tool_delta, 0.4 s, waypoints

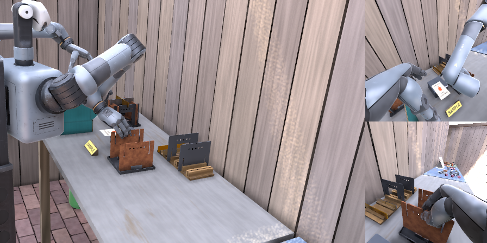R -181 624 1579, 54 82 20, 55 -16 -82, 0, tips 17 40 123, 24 53 125, 6 52 124, -13 49 121. L -413 420 1758, 18 89 -43, -95 4 -31, 96, tips 17 13 122, 29 -106 123, 6 -107 125, -18 -107 121. Camera 751, 3 33 94, 100 -10 0

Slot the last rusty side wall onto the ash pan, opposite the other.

R492498511t506534481i498476488m500493497r501494497 L500500500
